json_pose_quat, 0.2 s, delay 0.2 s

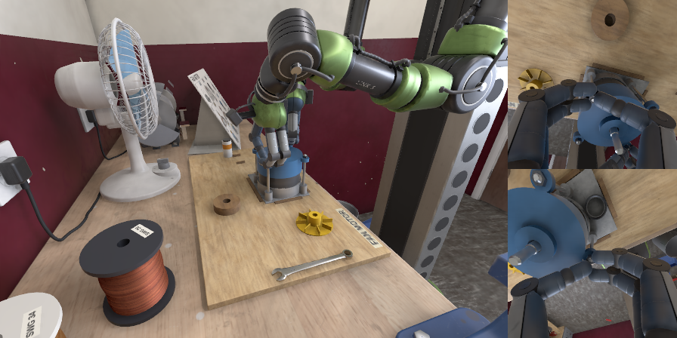R 455 45 108, 1 3 -100, -43 -90 -3, 0, tips 0 -9 128, 12 8 131, -12 2 129. L 557 131 108, 1 -4 -100, 15 -99 4, 0, tips 0 10 127, 12 -4 129, -12 -8 131. Base. Camera 722 562 322, -27 -86 -44, -95 32 -3
{"right": {"position": [0.455, 0.045, 0.108], "rotation": [0.017, -0.975, 0.220, -0.001], "gripper": 0.000, "thumb": [0.000, -0.009, 0.128], "index": [0.012, 0.008, 0.131], "middle": [-0.012, 0.002, 0.129]}, "left": {"position": [0.557, 0.131, 0.108], "rotation": [0.021, 0.997, 0.074, 0.004], "gripper": 0.000, "thumb": [0.000, 0.010, 0.127], "index": [0.012, -0.004, 0.129], "middle": [-0.012, -0.008, 0.131]}, "base": [0.000, 0.000, 0.000]}

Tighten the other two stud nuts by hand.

{"right": {"position": [0.455, 0.043, 0.108], "rotation": [0.024, -1.000, 0.004, -0.001], "thumb": [0.000, -0.011, 0.128], "index": [0.012, 0.010, 0.131], "middle": [-0.012, 0.004, 0.128]}, "left": {"position": [0.556, 0.133, 0.107], "rotation": [0.025, 0.957, 0.288, 0.008], "gripper": 0.001, "thumb": [0.000, 0.011, 0.127], "index": [0.012, -0.005, 0.129], "middle": [-0.012, -0.009, 0.131]}}
